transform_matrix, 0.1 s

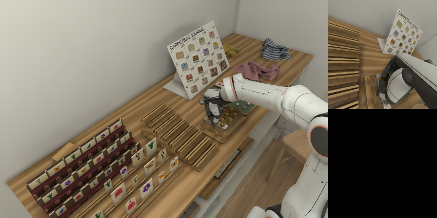R 507 -273 863, 0 1 -100, 78 -62 -1, 0, tips 25 51 153, 26 82 156, 9 61 99, -14 57 89, -30 56 80. Base. Camera 92 474 1634, 52 -56 -65, -75 -66 -3
matrix: 0.622 0.783 -0.003 0.507 0.783 -0.622 0.010 -0.273 0.006 -0.009 -1.000 0.863; gripper: 0.000; thumb: 0.025 0.051 0.153; index: 0.026 0.082 0.156; middle: 0.009 0.061 0.099; ring: -0.014 0.057 0.089; little: -0.030 0.056 0.080
base: 0.000 0.000 0.000

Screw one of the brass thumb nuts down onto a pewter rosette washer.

matrix: 0.751 0.660 -0.004 0.506 0.660 -0.751 0.007 -0.272 0.001 -0.008 -1.000 0.863; thumb: 0.026 0.058 0.150; index: 0.027 0.074 0.152; middle: 0.009 0.061 0.095; ring: -0.014 0.057 0.085; little: -0.029 0.057 0.077
